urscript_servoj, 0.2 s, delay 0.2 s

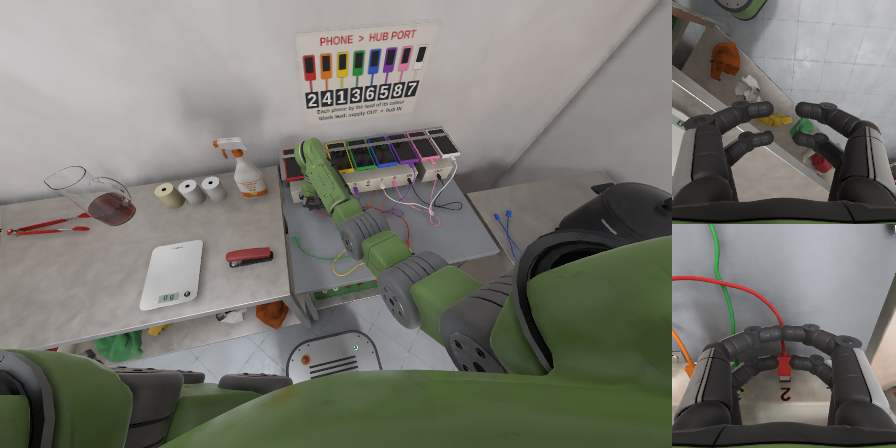R joints -15 37 19 41 140 118 66, 628 -48 31, 0 0 -100, 0 100 0, 0, tips 18 -7 132, 18 4 131, -18 13 130, -18 -14 130. L joints 75 -32 89 54 124 143 4, 176 555 103, 0 0 -100, -71 71 0, 21, tips 18 18 131, 18 -18 130, -18 -19 130, -18 19 131. Torso joints 702. Base. Camera 100 -12 734, 52 -11 -85, -20 -98 0
servoj([-0.2678, 0.6383, 0.3298, 0.7070, 2.4413, 2.0636, 1.1448]) # right
rq_move(255) # right
set_thumb([0.018, -0.007, 0.132]) # right
set_index([0.018, 0.004, 0.131]) # right
set_middle([-0.018, 0.013, 0.130]) # right
set_ring([-0.018, -0.014, 0.130]) # right
servoj([1.3150, -0.5659, 1.5455, 0.9481, 2.1674, 2.4903, 0.0676]) # left
rq_move(213) # left
set_thumb([0.018, 0.018, 0.131]) # left
set_index([0.018, -0.018, 0.130]) # left
set_middle([-0.018, -0.019, 0.130]) # left
set_ring([-0.018, 0.019, 0.131]) # left
set_torso([0.702])
set_base([0.000, 0.000, 0.0000])

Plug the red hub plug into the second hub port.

servoj([-0.2609, 0.7373, 0.2607, 0.6381, 2.4747, 2.0036, 1.1715]) # right
rq_move(254) # right
set_thumb([0.018, 0.017, 0.108]) # right
set_index([0.018, -0.030, 0.096]) # right
set_middle([-0.018, -0.021, 0.100]) # right
set_ring([-0.018, 0.020, 0.100]) # right
servoj([1.3114, -0.5633, 1.5440, 0.9465, 2.1659, 2.4903, 0.0705]) # left
rq_move(214) # left
set_thumb([0.018, 0.018, 0.130]) # left
set_base([0.000, 0.000, -0.0001])
